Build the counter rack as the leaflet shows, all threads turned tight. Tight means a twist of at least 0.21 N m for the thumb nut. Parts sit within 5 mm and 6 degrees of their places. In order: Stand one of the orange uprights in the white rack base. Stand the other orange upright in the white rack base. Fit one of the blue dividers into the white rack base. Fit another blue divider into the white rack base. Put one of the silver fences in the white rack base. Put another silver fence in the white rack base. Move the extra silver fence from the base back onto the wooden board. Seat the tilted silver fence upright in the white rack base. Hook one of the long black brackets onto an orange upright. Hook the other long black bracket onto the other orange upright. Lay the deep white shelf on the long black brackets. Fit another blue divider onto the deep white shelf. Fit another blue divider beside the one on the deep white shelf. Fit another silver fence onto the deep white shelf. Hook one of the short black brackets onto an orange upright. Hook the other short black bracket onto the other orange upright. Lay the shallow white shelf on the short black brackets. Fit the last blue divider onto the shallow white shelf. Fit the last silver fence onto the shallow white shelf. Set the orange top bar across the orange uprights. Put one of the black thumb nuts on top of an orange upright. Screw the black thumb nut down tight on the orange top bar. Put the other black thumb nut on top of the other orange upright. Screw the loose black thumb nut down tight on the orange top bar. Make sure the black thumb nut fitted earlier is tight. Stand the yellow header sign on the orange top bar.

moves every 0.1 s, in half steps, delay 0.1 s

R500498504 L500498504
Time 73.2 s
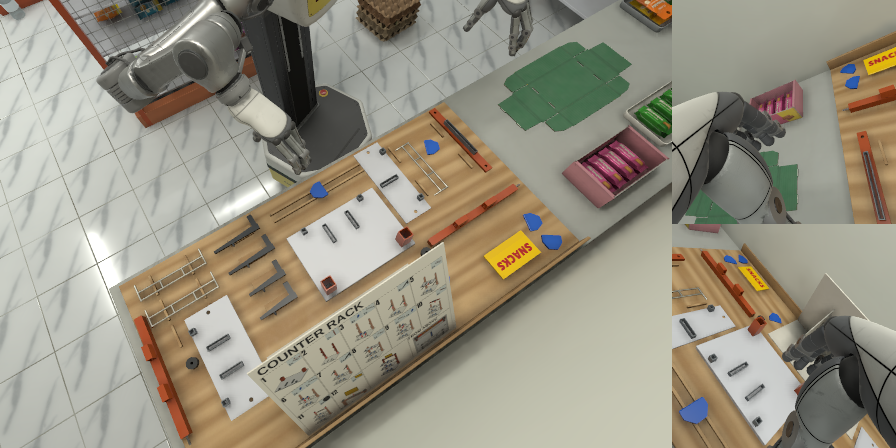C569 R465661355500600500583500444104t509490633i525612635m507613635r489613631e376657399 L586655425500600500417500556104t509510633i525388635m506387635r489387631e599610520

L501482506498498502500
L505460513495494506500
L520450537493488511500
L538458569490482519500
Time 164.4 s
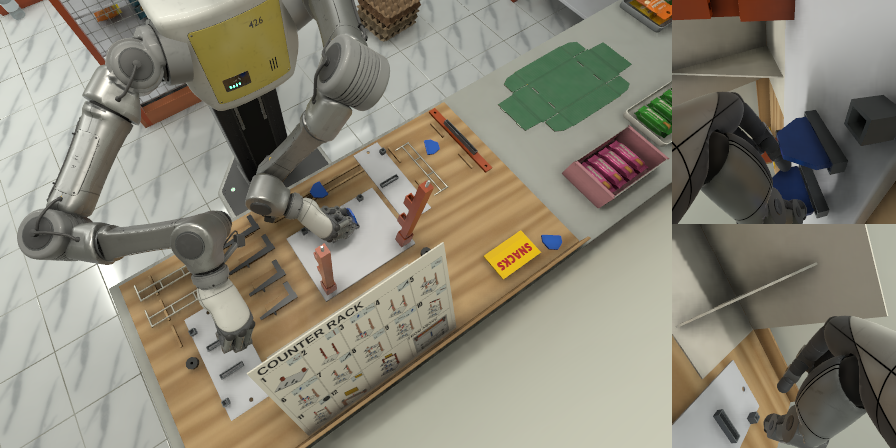C569 R440691260472587458568487428014t515530634i517572636m507547580r489543571e352669310 L501717335571557541447505585022t514479634i517432635m507451567r489453560e503620365

L502510504t501487497
L500510502500500500500t501487497
L500508502t501487498
Lt501487498
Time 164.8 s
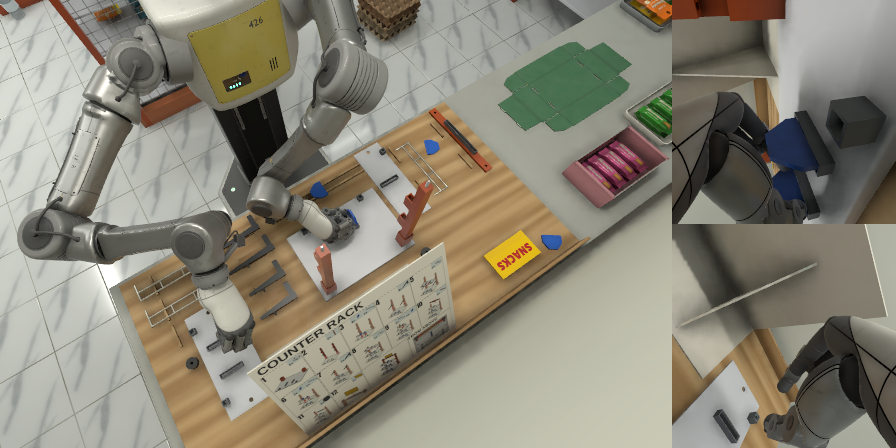C569 R441691260472587458568487428014t515530634i517572636m507547580r489543571e352669310 L501719335571556542447505585022t514479634i517432635m507451567r489453560e502622365

Lt501485498i502513496
L502498502t501481496i503517494
Lt501481496
Lt501482496
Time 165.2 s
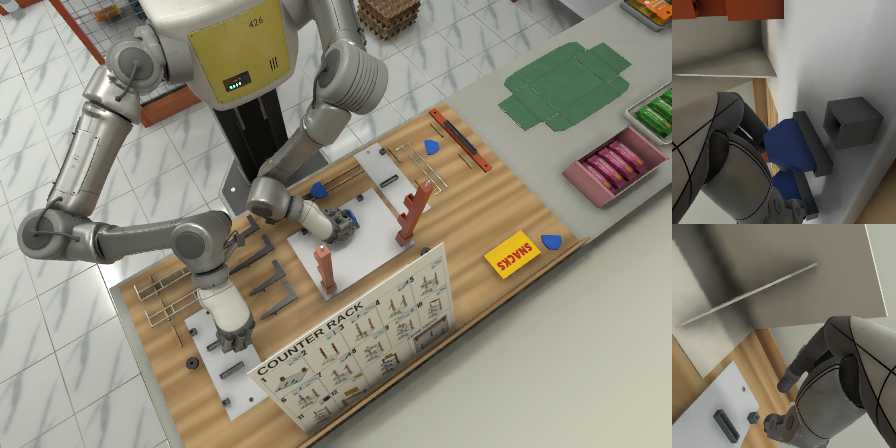C569 R441691260472587458568487428014t515530634i517572636m507547580r489543571e352669310 L501719335571556542447505584022t514479634i517432635m507451567r489453560e502622365

Lt501481496
Lt501482496
Lt501481496
L500494502t502476494i504522491
L500486502t502473493i504525490
L502478504t502470491i504528488
L500476504t503468491i504529487
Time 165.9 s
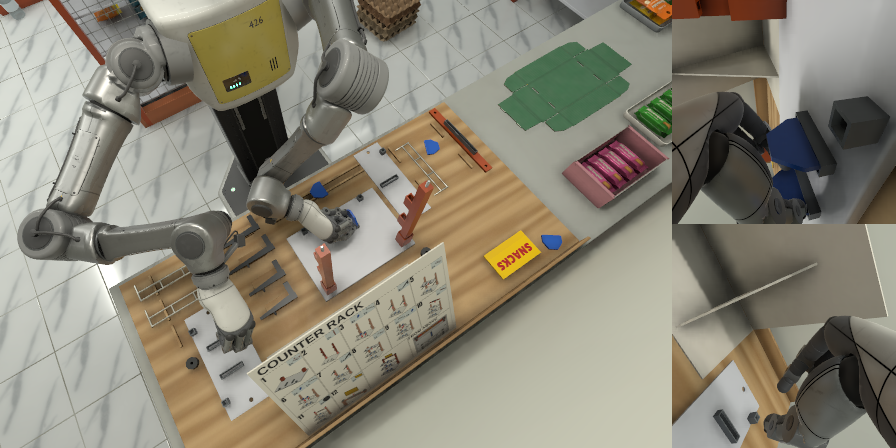C569 R441691260472587458568487428014t515530634i517572636m507547580r489543571e352669310 L501718335571556542447505584021t514478634i518432635m507451567r489453560e502621365

L500482504t502476494i503522491
Lt501484497i502514495r500500499
Lt501487497i502511496
Lt501487497
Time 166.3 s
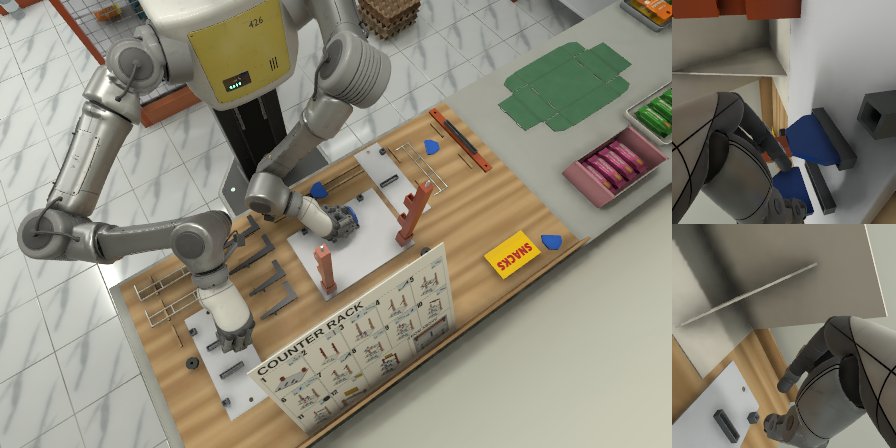C569 R441691260472587458568487428014t515530634i517572636m507547580r489543571e352669310 L501715335571556542447505585021t514479634i518432635m507451567r489453560e503619366

Lt501487497
L502500502t501487498r500500501
L502506500t501487498
L502508500498500500500t501487498
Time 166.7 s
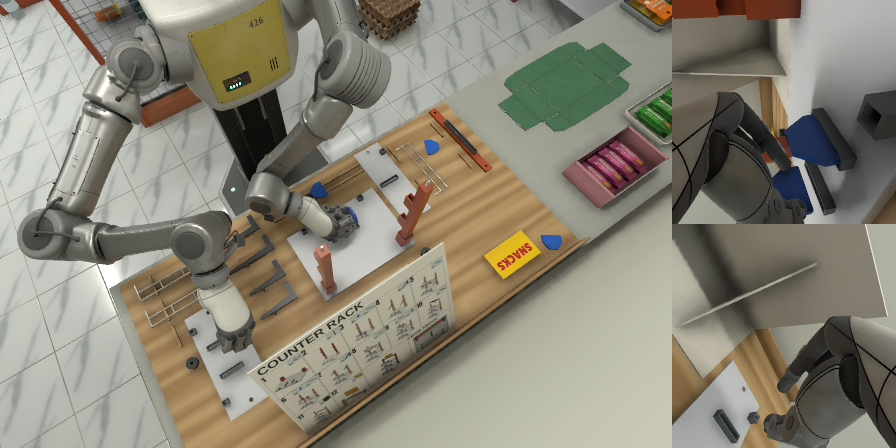C569 R441691260472587458568487428014t515530634i517572636m507547580r489543571e352669310 L502715335571556542447505585022t514479634i517431635m507451567r489453559e503619366

L502508502t501487498
L502508502t501487498
L502510502t501487498
L500508502t501487498
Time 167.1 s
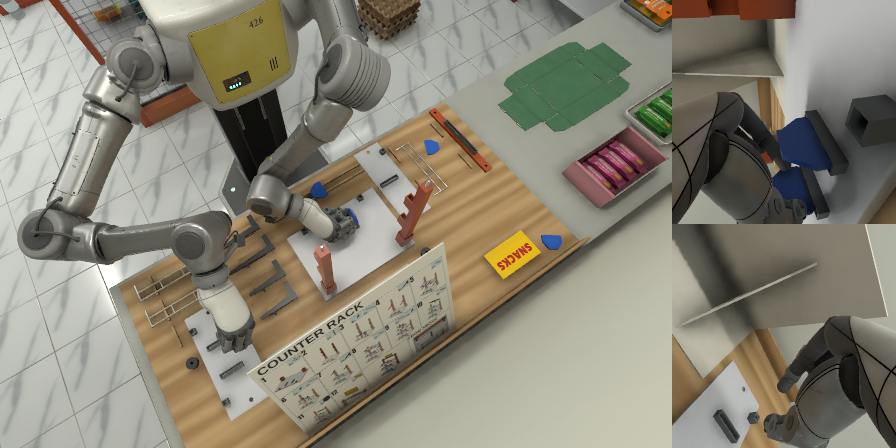C569 R441691260472587458568487428014t515530634i517572636m507547580r489543571e352669310 L502717335571557541447505585022t514479634i517431635m507451567r489453560e503621365

L500508502t501487498
L502508502t501483496i502515495
Lt502479495i503518494
L502500502t502475494i504521493
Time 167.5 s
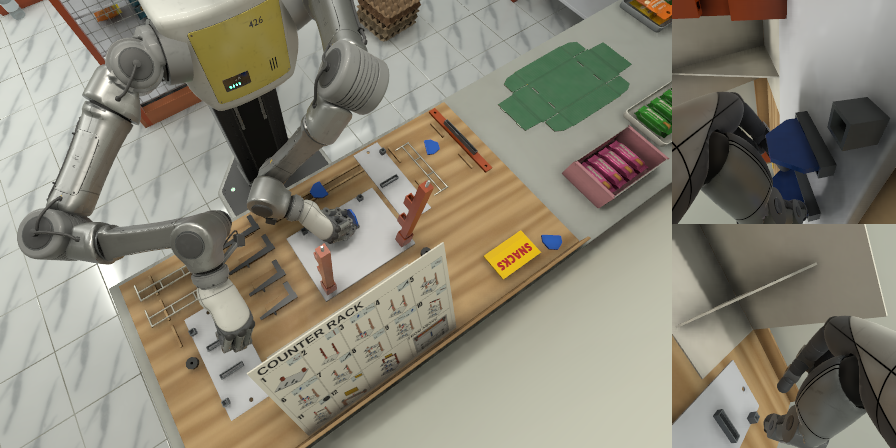C569 R440691260472587458568487428014t515530634i517572636m507547580r489543571e352669310 L502719335571556541447505584022t514480634i517432634m507451567r489453560e503622365

Lt502472493i504524491
Lt503469491i504527488
Lt503467490i504528487
Lt503467490
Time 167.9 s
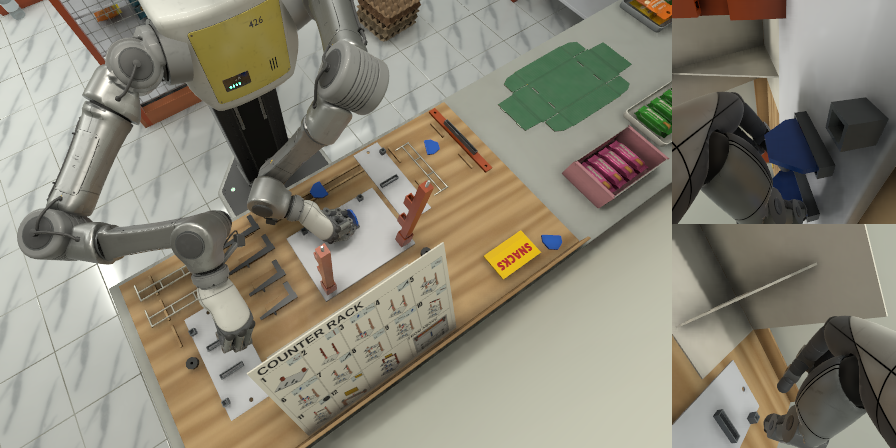C569 R441691260472587458568487428014t515530634i517572636m507547580r489543571e352669310 L502719335571556541447506584022t514480634i518433635m507451567r489453560e503623365

L500502502t503468491
Lt503468490
Lt503468490
Lt503468490
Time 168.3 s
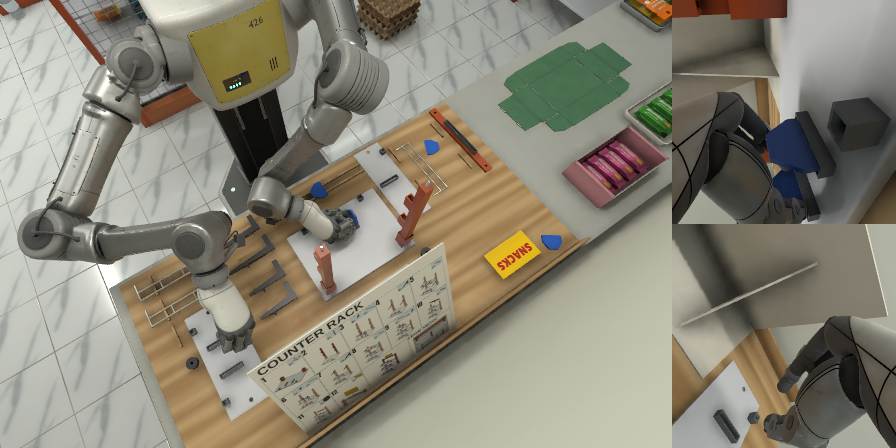C569 R441691260472587458568487428014t515530634i517572636m507547580r489543571e352669310 L502719335572556541447506584021t514479634i518432635m507451567r489453560e503622365

L502498502500500500500t503468490
Lt503468490
Lt503468490
Lt503468490
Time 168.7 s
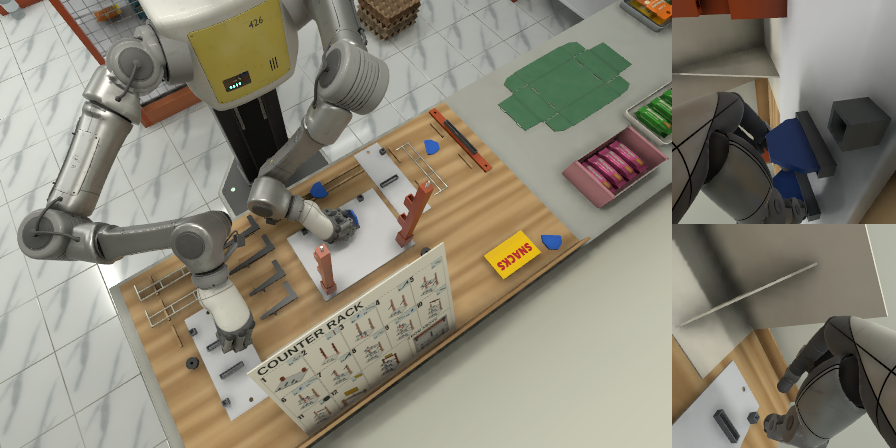C569 R441691260472587458568487428014t515530634i517572636m507547580r489543571e352669310 L502719335572556541447506584021t514479634i519432635m507451567r489453560e503622365

Lt503469491i503527488m500500501
Lt501478495i501516494m500501504r500501503
Lt500495499i499496499m500502508r500503507
Lt499505500i499482501m500501507r500501508
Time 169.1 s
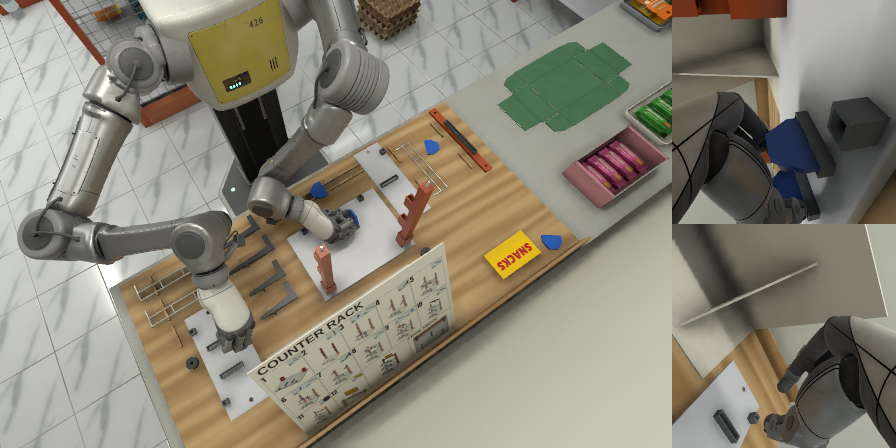C569 R441691260472587458568487428014t515530634i517572636m507547580r489543571e352669310 L502719335572556541447506584021t514479634i517432635m507452570r489454562e503622365

L500498502t499507500i499480501r500501506
Lt499508500m500500506r500501505
Lt499504500i499495500
Lt500501500
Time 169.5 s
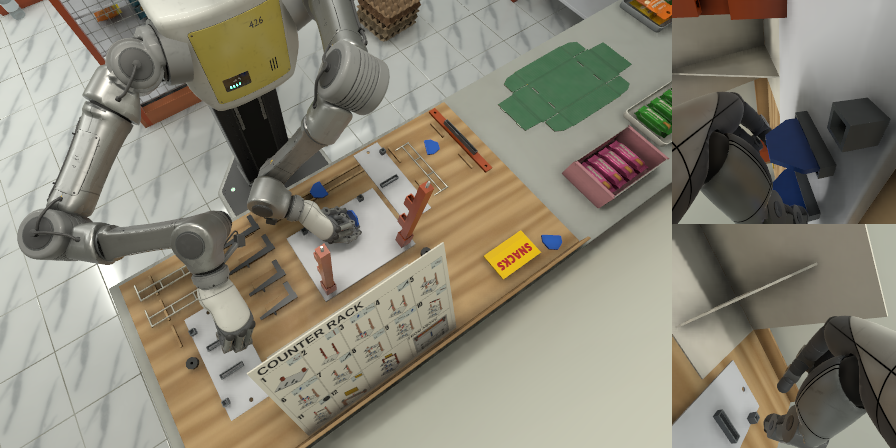C569 R441691260472587458568487428014t515530634i517572636m507547580r489543571e352669310 L502719335572556541447506584036t513484634i517413636m507453576r489456570e503622365

Li500501500
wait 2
L500496502
L492480497498496504500
L487460492495492507500
L493440495493486511500
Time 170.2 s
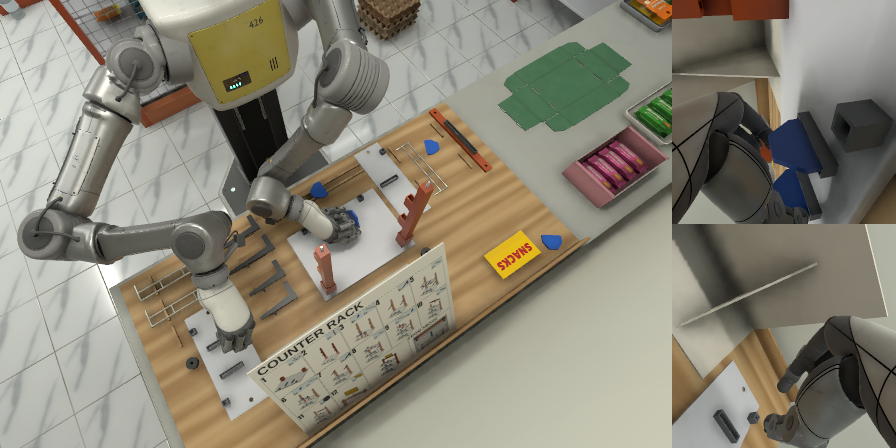C569 R441691260472587458568487428014t515530634i517572636m507547580r489543571e352669310 L501717335571557542446506584037t513486634i516413636m507453580r489457571e503621365

L504428500490480515500
L517418506488474519500e541434529
L529414511486472520500e532414538
L533412514486472520500e537410546
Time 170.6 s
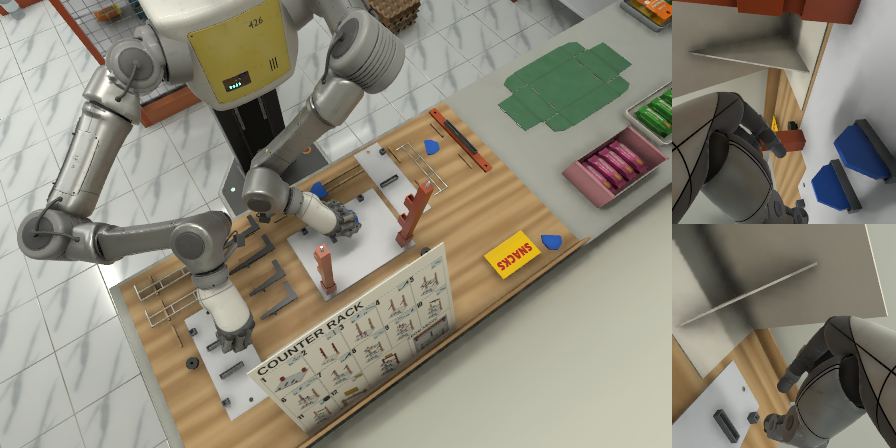C569 R441691260472587458568487428014t515530634i517572636m507547580r489543571e352669310 L501703334558567546434505575037t513486634i516413636m507453580r489457571e509610369

L534412516486472520500e550426552
L538414518486472520500e560440555
L542418519488472521500e562448559
L544418521488472521500
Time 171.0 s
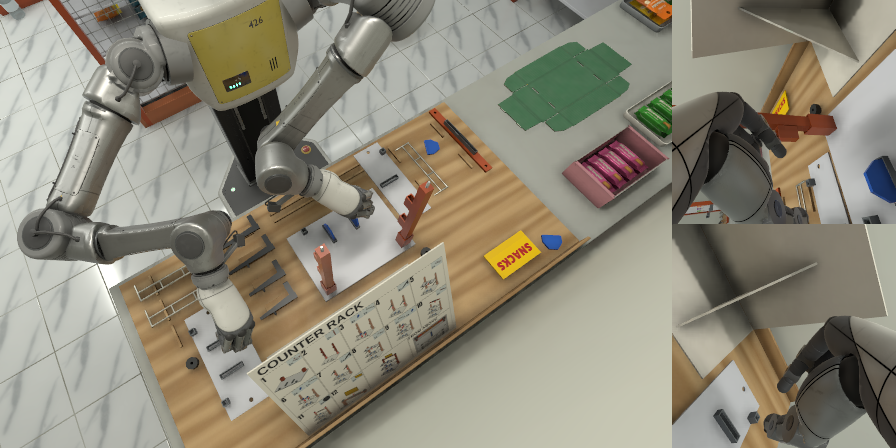C569 R440691260472587458568487428014t515530634i517572636m507547580r489543571e352669311 L507686337537580547420501560037t513486634i516413636m507453580r489457571e520592381

L546420523488472521500
L551424526488472521500
L557430529486474520500
L565440532486474520500
